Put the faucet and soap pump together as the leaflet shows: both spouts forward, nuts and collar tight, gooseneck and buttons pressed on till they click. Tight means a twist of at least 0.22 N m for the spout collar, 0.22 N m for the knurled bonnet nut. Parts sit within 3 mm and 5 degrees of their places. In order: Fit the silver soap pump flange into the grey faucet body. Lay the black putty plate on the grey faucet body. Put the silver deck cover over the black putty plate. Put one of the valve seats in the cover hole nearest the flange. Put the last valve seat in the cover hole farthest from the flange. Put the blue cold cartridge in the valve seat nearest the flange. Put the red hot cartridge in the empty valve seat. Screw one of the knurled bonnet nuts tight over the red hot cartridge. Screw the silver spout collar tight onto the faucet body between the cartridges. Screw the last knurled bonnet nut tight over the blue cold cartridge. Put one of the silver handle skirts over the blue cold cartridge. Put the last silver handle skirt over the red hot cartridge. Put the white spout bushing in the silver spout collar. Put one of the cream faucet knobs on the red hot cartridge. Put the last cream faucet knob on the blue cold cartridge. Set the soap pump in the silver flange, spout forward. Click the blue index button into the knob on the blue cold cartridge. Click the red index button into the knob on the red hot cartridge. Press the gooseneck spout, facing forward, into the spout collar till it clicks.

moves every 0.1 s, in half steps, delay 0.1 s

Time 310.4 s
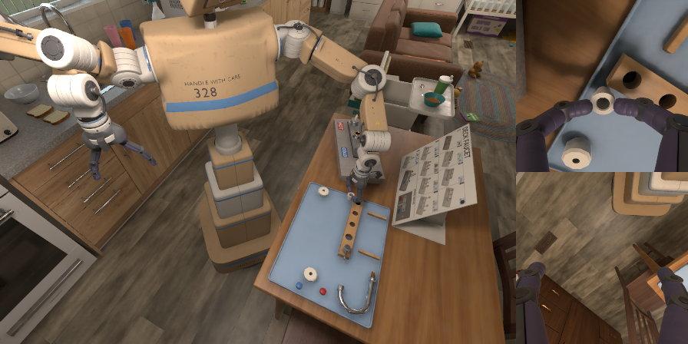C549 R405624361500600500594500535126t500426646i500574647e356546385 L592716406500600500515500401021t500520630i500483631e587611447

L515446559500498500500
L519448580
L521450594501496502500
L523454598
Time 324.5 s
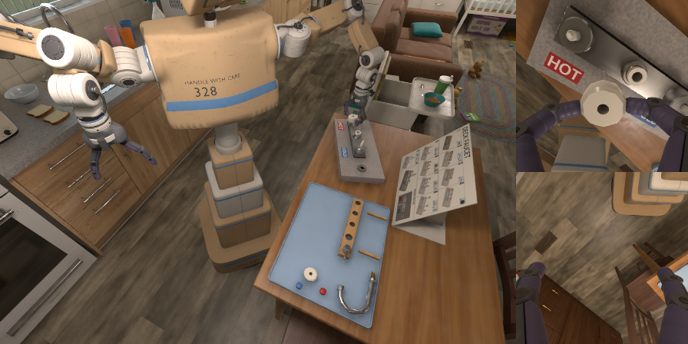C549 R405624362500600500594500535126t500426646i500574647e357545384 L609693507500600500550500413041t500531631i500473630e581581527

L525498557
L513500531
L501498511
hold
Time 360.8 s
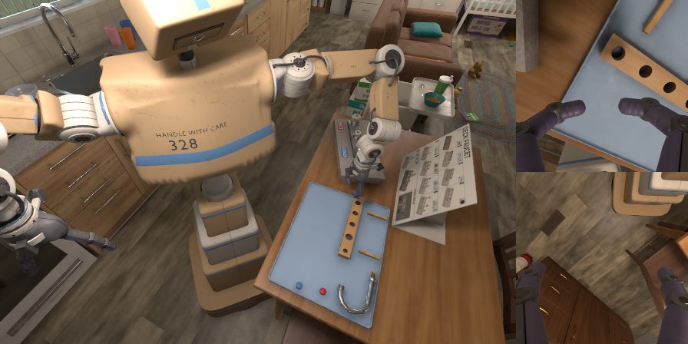C549 R400624299500600500594500535126t500426646i500574647e352546322 L585703400498600500519501402034t500525630i500475630e590592440

L429504394499478498500
L430504396499478498500
L428506393500476500500
L429506394500476500500e480528372
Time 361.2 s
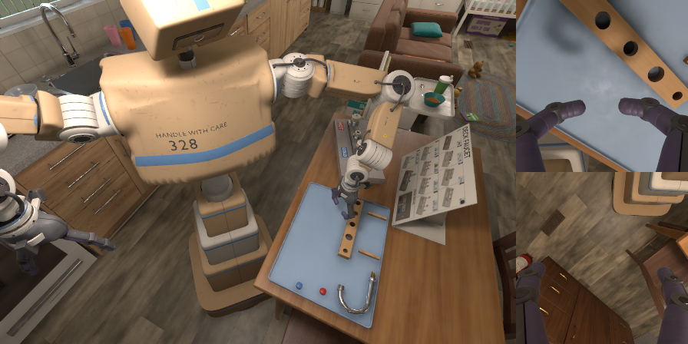C549 R400624299500600500594500535126t500426646i500574647e352546322 L569704377498600500535500406033t500525630i500475630e593600417

L427506395499478498500
L430506396499478498500
L430508396500478500500
L430510396500478500500
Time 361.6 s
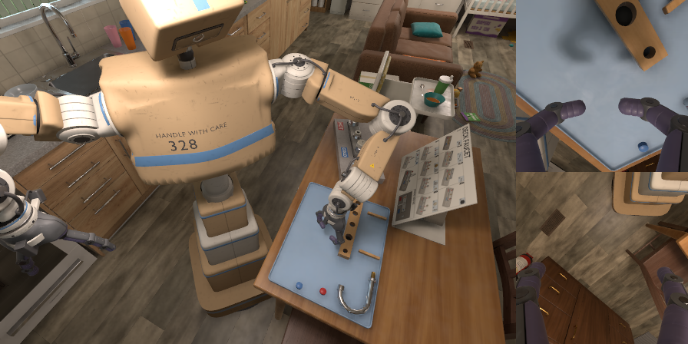C549 R400624299500600500594500535126t500426646i500574647e352545322 L554706353499600500550500414034t500525630i500475630e586607390

L428510397499478498500
L429512399499480498500
L432514400499480498500
L437516406499480498500
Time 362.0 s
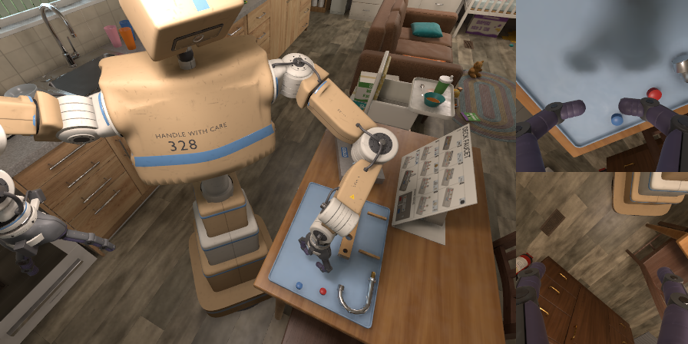C549 R400624299500600500594500535126t500426646i500574647e352545322 L539710330499600501564501423034t500525630i500475630e570612369

L454516433499486498500
L470514457497490499500
L489506483
L499500498
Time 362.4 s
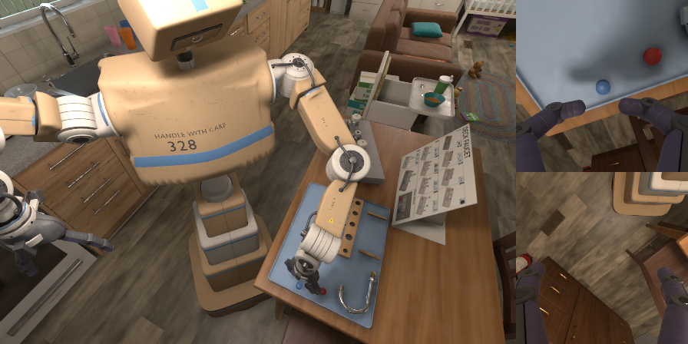C549 R400624299500600500594500535126t500426646i500574647e352546323 L529713316500600501571501430033t500525630i500475630e552616357

hold
hold
hold
hold
L504498505
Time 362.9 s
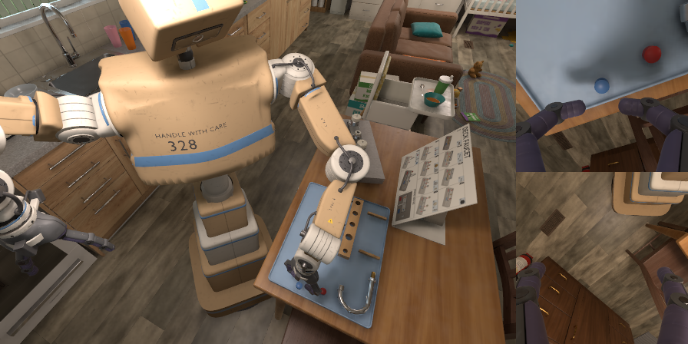C549 R400624299500600500594500535126t500426646i500574647e352546323 L530713316500600500571500430034t500525630i500475630e551616357

hold
L503498505
hold
L502498504
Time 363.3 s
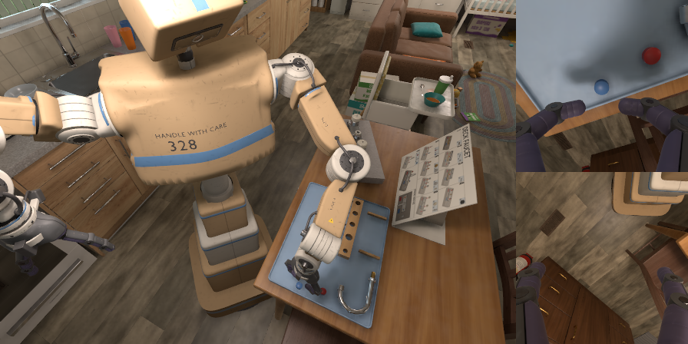C549 R400624299500600500594500535126t500426646i500574647e352546323 L530714316500600500571500430034t500525630i500475630e552616357

hold
L501506502
L499524503
L497532504
L499530503
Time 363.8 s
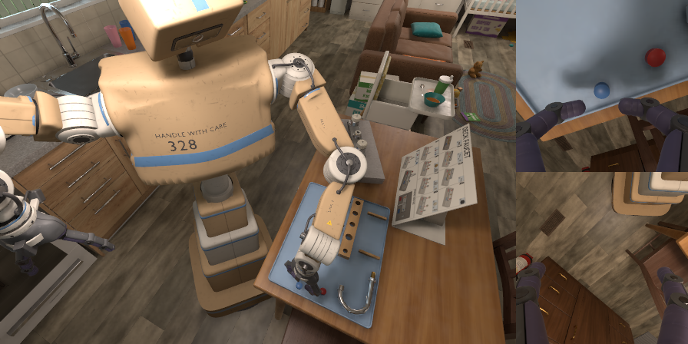C549 R400624299500600500594500535126t500426646i500574647e352546323 L530717316500600500571500430033t500525630i500475630e550617357

L502528504
L499526503
L499520503
L501508502
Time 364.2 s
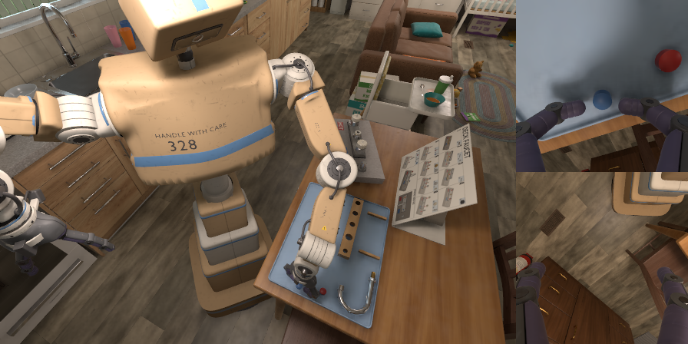C549 R400624299500600500594500535126t500426646i500574647e352546323 L530724316500600500571500430033t500525630i500475630e546621357

hold
hold
Lt500494500i500505500
hold
hold
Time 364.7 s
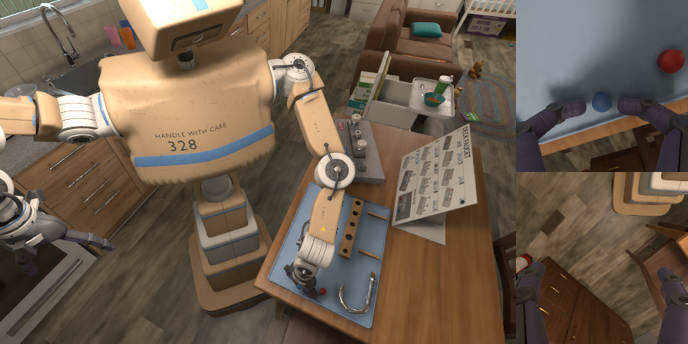C549 R400624299500600500594500535126t500426646i500574647e352546323 L530725316500600500571500430029t500522630i500477630e545622357

Lt500498500i500505500
Lt500499500i500505500
Lt500503500
Li500505500
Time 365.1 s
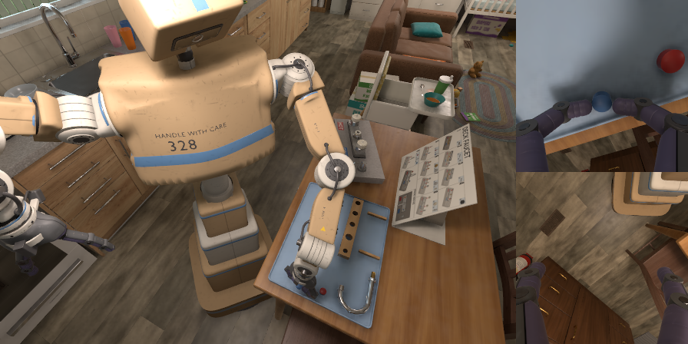C549 R400624299500600500594500535126t500426646i500574647e352546322 L530725316500600500571500430020t500519630i500483630e545622357

Li500505500
hold
Li500505500
Li500505500
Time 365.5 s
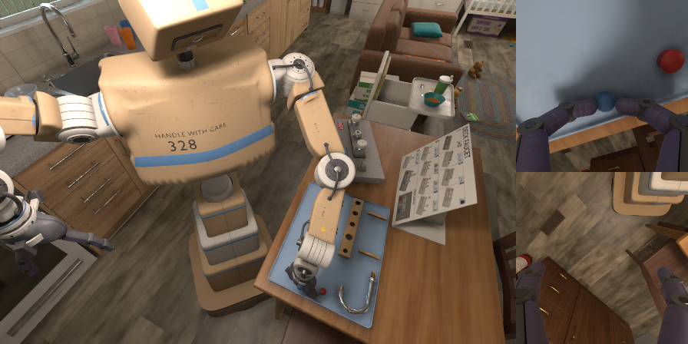C549 R400624299500600500594500535126t500426646i500574647e352546322 L530725316500600500571500430018t500522630i500488630e545622357

Li500505500
Li500505500
Lt500495499i500503498
L502498504t500489496i500509494
Lt500485493i500515489
Li500517488
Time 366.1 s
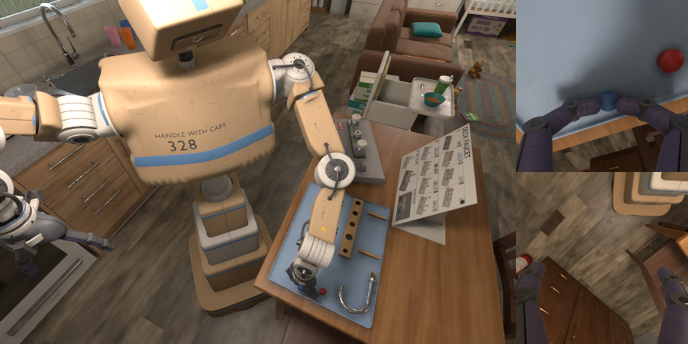C549 R400624299500600500594500535126t500426646i500574647e352546322 L530725316500600500571500430015t500522631i500490631e545622357

Lt500485493i500519487
hold
hold
L511484519
L525470539500502500500
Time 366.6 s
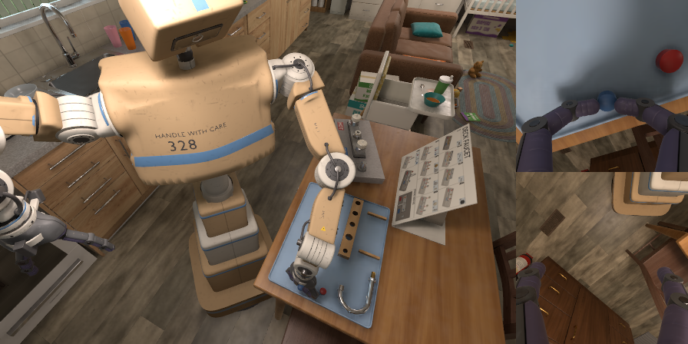C549 R400624299500600500594500535126t500426646i500574647e352546322 L530725316500600500571500430015t500521631i500490631e545622357

L546464569500504500500
L564464596500506500500
L571468610501506502500e605470576
L573470614501506502500
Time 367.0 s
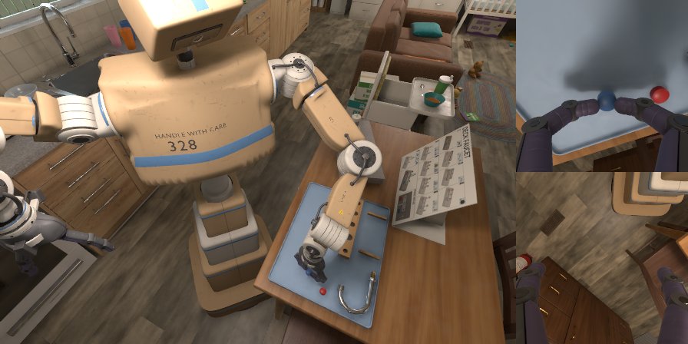C549 R400624299500600500594500535126t500426646i500574647e352546323 L539718330501600499569499428014t500521632i500490631e565618367

L573470618503506501500
L569472615503506501500
L569474615501506502500
L569474615501506502500
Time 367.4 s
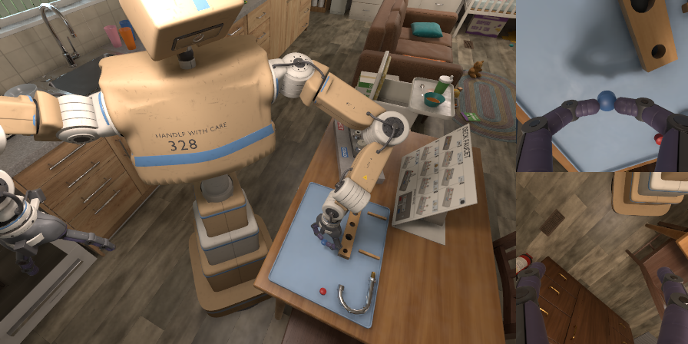C549 R400624299500600500594500535126t500426646i500574647e352546322 L555712355501600499566499425014t500521632i500490631e584611388

L567474616503506501500
L566474619503506501500
L564474618
L564476618500504500500
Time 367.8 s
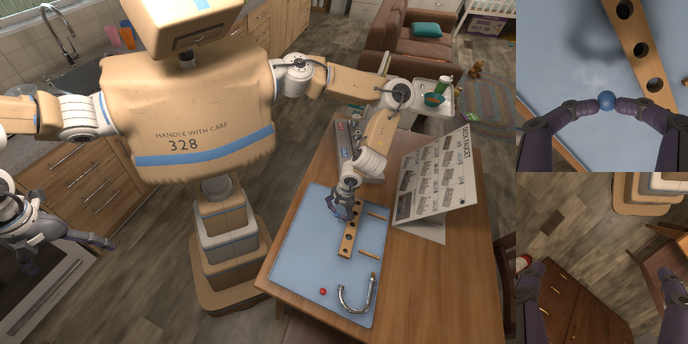C549 R400624299500600500594500535126t500426646i500574647e352546322 L570706380500600500562500422014t500521632i500490631e593602416

L562476619500506500500
L560474620500506500500
L560476620500506500500e466452599
L557476619502506499500e460458584
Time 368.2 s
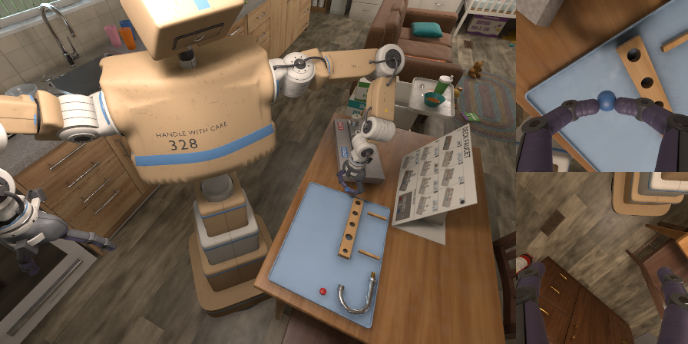C549 R400624299500600500594500535126t500426646i500574647e352545322 L584701406500600500560500420014t500521632i500490631e589590443

L557476619502506499500e459460571
L556478620500506500500
L555478622500506500500
L555478622499506498500
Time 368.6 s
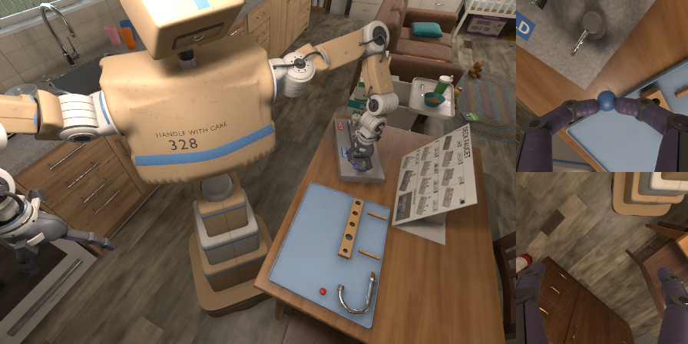C549 R400624299500600500594500535126t500426646i500574647e352545322 L597697433500600500556500417014t500521632i500490631e580581459

L554480625499506498500
L549484619502506499500e490498511
L538492593502504499500t500485491i500519488
L527500565500504500500
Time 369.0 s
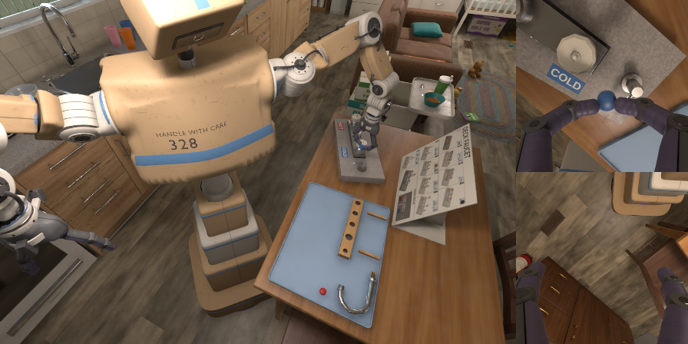C549 R400624299500600500594500535126t500426646i500574647e352546322 L609693459500600500552500414014t500521632i500490631e576577464

L512500534
L503498510501500497500
hold
hold
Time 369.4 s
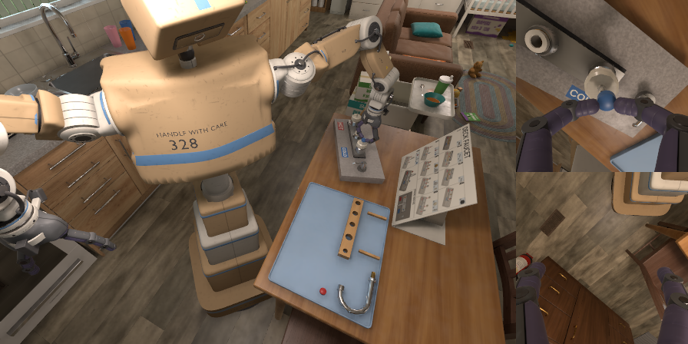C549 R400624299500600500594500535126t500426646i500574647e352546322 L613694468500600500550500414014t500521632i500490632e577579464

hold
hold
L496498500
L493498499
hold
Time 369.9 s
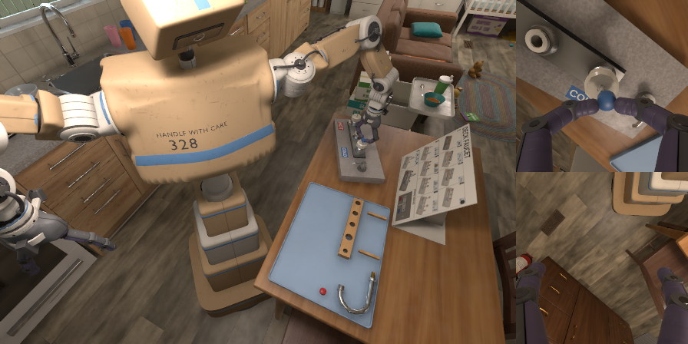C549 R400624299500600500594500535126t500426646i500574647e352546322 L613694468500600500551500414014t500521632i500490632e576579464

hold
L498496501
hold
L500498504
L501500511
L502502513
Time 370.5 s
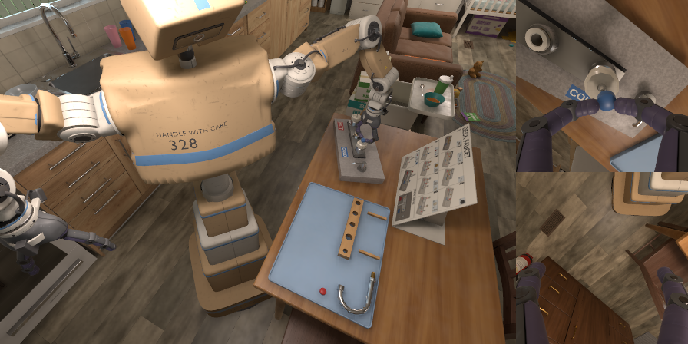C549 R400624299500600500594500535126t500426646i500574647e352546322 L613694468500600500551500414014t500521632i500490632e576579464

L502504508
L499502503
hold
hold
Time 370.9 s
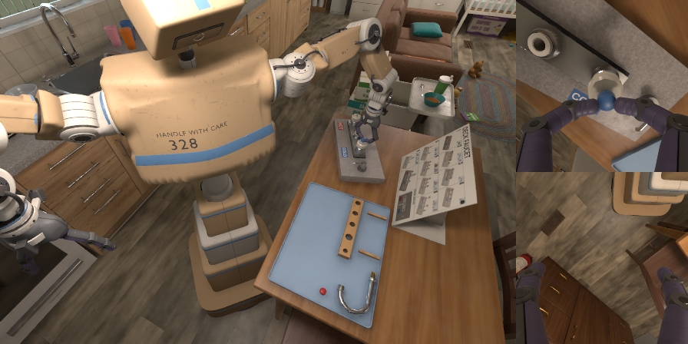C549 R400624299500600500594500535126t500426646i500574647e352546322 L613695469500600500551500414014t500521632i500490632e577580463

L496498502
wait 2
L498498501
L498500501
L498504501
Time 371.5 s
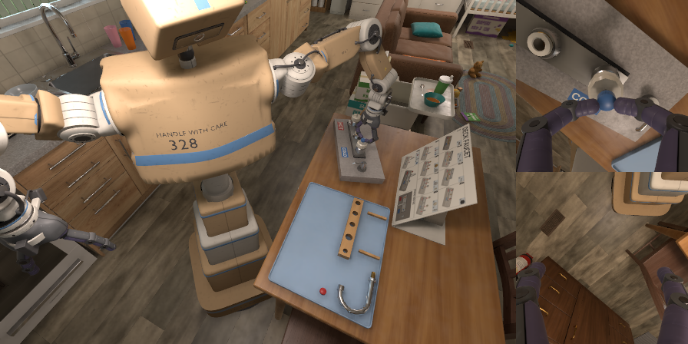C549 R400624299500600500594500535126t500426646i500574647e352546322 L613695469500600500551500414014t500521632i500490632e577580463

L498506501
L498506501
L496508502
L496508500
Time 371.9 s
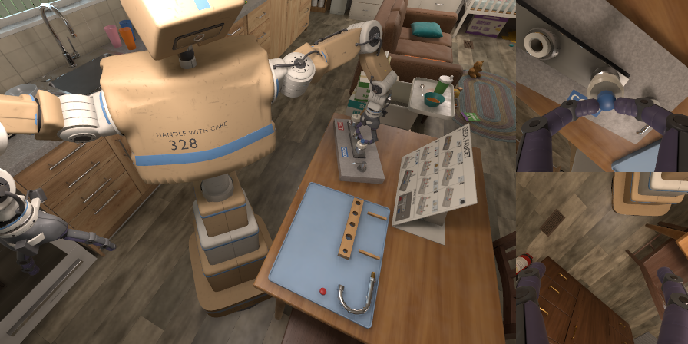C549 R400624299500600500594500535126t500426646i500574647e352546322 L613697469500600500551500414014t500521632i500490632e578582463

L497510499
L497510499
L498498501
hold
